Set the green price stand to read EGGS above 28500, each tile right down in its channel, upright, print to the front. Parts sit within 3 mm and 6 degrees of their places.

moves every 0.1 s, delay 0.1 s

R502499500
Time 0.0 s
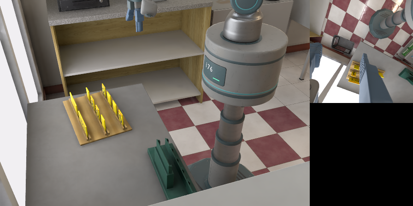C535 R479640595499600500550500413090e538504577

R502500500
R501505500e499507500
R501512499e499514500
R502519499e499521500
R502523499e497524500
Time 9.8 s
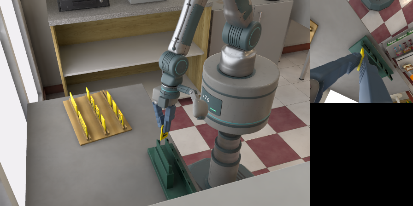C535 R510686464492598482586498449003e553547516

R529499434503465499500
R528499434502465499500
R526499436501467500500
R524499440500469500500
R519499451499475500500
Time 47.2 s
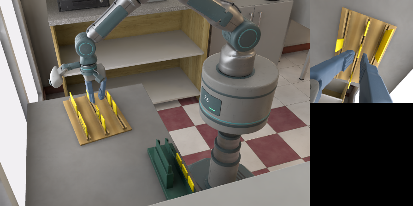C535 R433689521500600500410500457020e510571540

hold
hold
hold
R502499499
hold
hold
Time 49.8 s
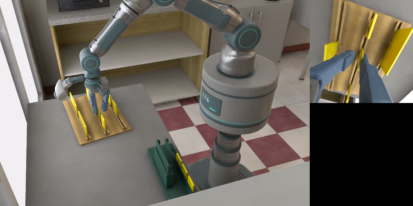C535 R435703520499600500410499457020e506577539

R502499500500500500480
hold
hold
R501498500
hold
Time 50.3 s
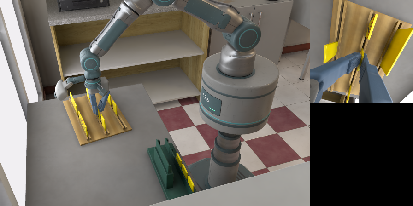C535 R435703521499600500410499457003e506577539

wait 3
R501490500
R502479499500499500500
R504462497500497500500
R508451494500492501500
R517453487500482504500
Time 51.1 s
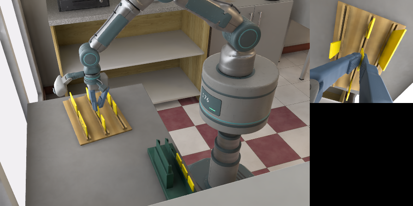C535 R435693520499600500411499454003e511569540

R528466479499471507500
R538482470499461510500
R543492464499454513500
R547498461500450515500
R548498461500449515500
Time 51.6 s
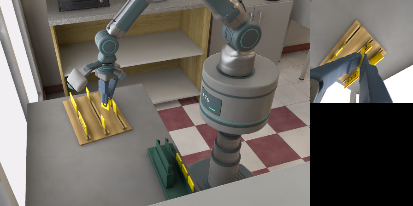C535 R451681506483598494456487411003e530552536

R549498462502449514500
R549499462503450512500
R549499462505450509500
R550499462507450506500
R551499462509450502500
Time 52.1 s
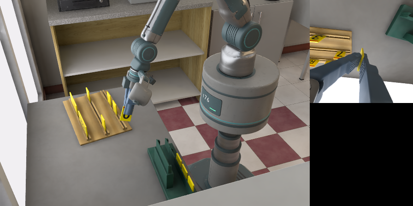C535 R476681487473594479544493411003e543545530

R552500462510450499500
R551499462511449497500
R552499463510449496500
R550500465509450495500
R547501468507453495500
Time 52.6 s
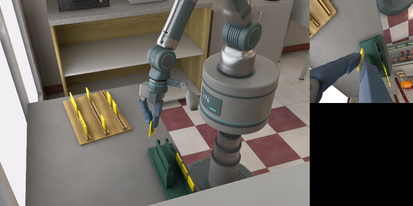C535 R501681467493598481598503478003e550546521

R538506474504462497500
R528511481502472498500
R516514490501484498500
R506511496500493499500
R501506501
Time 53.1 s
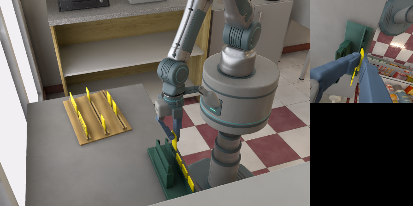C535 R516686456505599487595499530003e551550512

hold
hold
hold
hold
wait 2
R500499502
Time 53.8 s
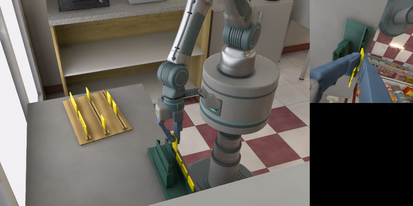C535 R516687457505599487595500530003e551550512

hold
R500499502
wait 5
R500500502
R499502502
R499504502499500500500
R499504502
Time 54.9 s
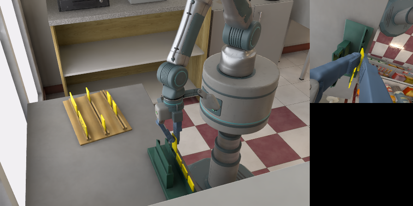C535 R515689457505599487595500530003e550551512

R500504502
R499503501
R498502500
R498501500
R499501501
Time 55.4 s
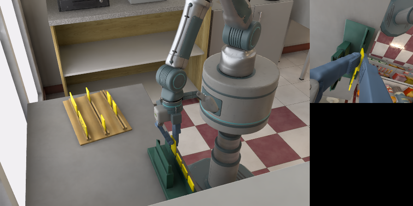C535 R515691457505599486595499530003e549552511

R499501502
R499501504
R499501504501500501500
R499502502503500501500
R500504500506500502500
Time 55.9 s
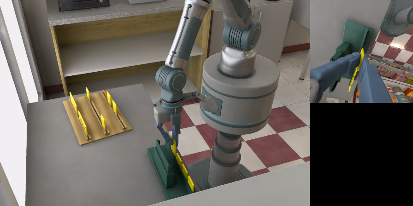C535 R514692457505599488595499530003e548553510

R501505500507500503500
R502505499507500503500
R501503500505500502500
R501504500504500502500
R501504501
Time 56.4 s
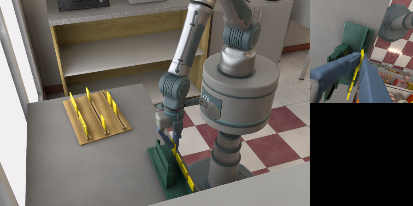C535 R515694456501600498595500530003e549556505

R501504501501500500500
R501503501
R501503501
R501504501
R501504501
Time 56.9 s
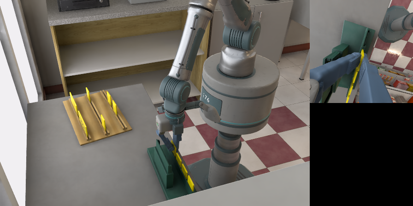C535 R515697456501600500595499530003e549557503

R500504501
R500503501
R500503501
R500503501
R501502501
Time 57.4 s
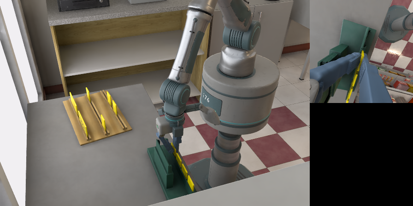C535 R515699456501600499595499530003e548559502

hold
hold
R500499501
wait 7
R500499501500500500510
R500499501500500500508
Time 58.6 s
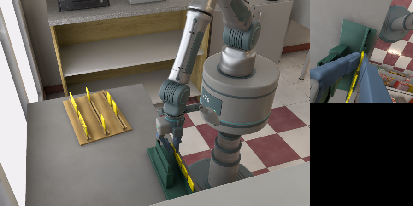C535 R515699456501600500595499530003e548559502

hold
hold
R500498502
R501493506
R501486513
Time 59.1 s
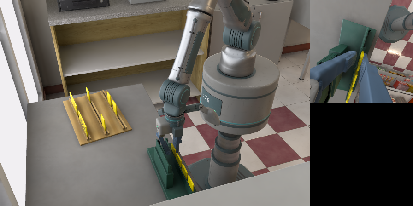C535 R515699457501600500595499530014e548558503

R498479529499499501500
R494475545497498502506
R488480560496498503500
R485490568496498504500
R481498570498498505500
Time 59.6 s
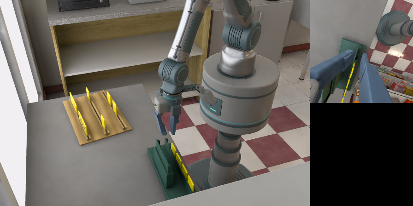C535 R511690480497600494594505533020e549546520

R478499569498498506500
R473499566499498505500
R468499564501498505500
R462500559503498503500
R458499555503498502500
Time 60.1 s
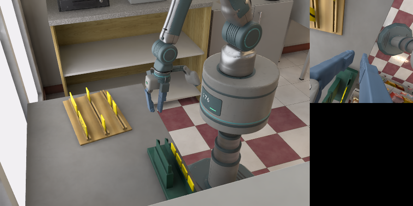C535 R497690512489599492592513536020e544543537

R452500551504498500500
R447500547504498498500
R442500543505498496500
R439500539504498495500
R437500535503498495500
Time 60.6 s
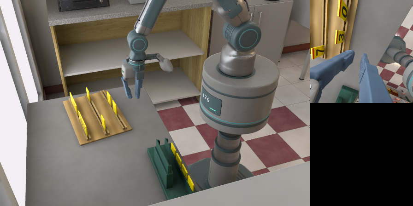C535 R470690536495600497591506541020e529549549

R438500531503498496500
R447499525502498497500
R460499518501498498500
R476499510501499499500
R489499504
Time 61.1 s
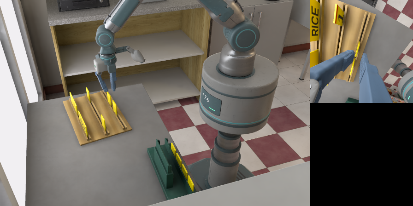C535 R447690548502600499590499544020e515561554

hold
hold
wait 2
R501499499
R502499498
hold
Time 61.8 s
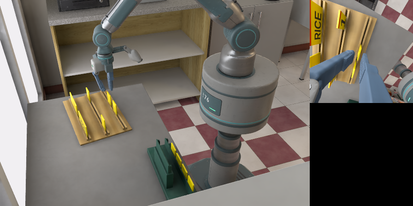C535 R446690548501600500590499544020e515561554

hold
hold
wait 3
R502501500
R503505501
R503513501
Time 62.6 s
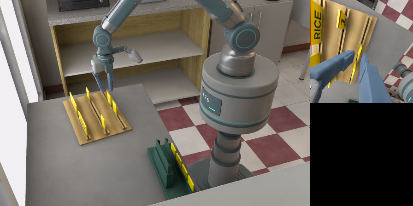C535 R446692548501600500590499544020e514562554

R502519500
R499522499
R498520498
R498515498500500501500
R499509498
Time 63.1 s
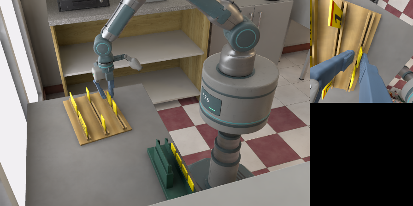C535 R445702547501600500590499544020e510568553

R500503499
hold
hold
R501498499500500500480
hold
hold
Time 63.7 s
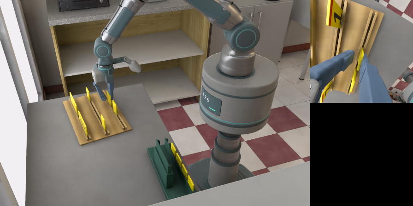C535 R445703547501600500590500544017e509569553

R501499500
hold
hold
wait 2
R502490500
R502479499
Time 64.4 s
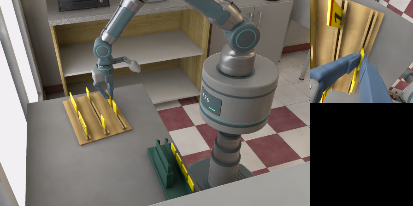C535 R445702547501600500590499544003e509568553

R504462497
R508453492500501501500
R516457481499501504500
R526470470498501507500
R535485459497502509500
